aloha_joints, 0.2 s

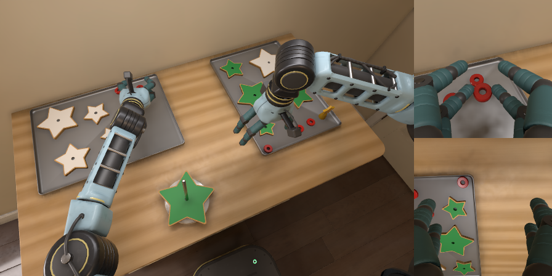R joints 108 36 -92 93 105 -97 -32, 485 -133 146, 0 0 -100, 0 100 0, 112, tips 19 -66 131, 19 66 131, -19 66 131, -19 -66 131. L joints 79 23 -85 54 -132 25 -53, 796 134 70, 86 -25 -44, -28 -96 0, 36, tips 19 26 131, 19 -26 131, -19 -20 133, -19 20 133. Torso joints 621. Base. Camera 270 129 668, 41 -19 -89, -37 -93 4
[1.378, 0.410, -1.481, 0.947, -2.302, 0.434, -0.923, 0.32, 0.019, 0.026, 0.131, 0.019, -0.026, 0.131, -0.019, -0.020, 0.133, -0.019, 0.020, 0.133, 1.887, 0.621, -1.612, 1.619, 1.834, -1.699, -0.560, 1.00, 0.019, -0.066, 0.131, 0.019, 0.066, 0.131, -0.019, 0.066, 0.131, -0.019, -0.066, 0.131, 0.621, 0.000, 0.000, 0.000]

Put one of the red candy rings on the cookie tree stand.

[1.428, 0.617, -1.502, 1.241, -2.100, 0.441, -1.100, 0.32, 0.019, 0.026, 0.131, 0.019, -0.026, 0.131, -0.019, -0.016, 0.132, -0.019, 0.014, 0.132, 1.887, 0.620, -1.612, 1.620, 1.834, -1.699, -0.559, 1.00, 0.019, -0.066, 0.131, 0.019, 0.066, 0.131, -0.019, 0.066, 0.131, -0.019, -0.066, 0.131, 0.621, 0.000, 0.000, 0.000]
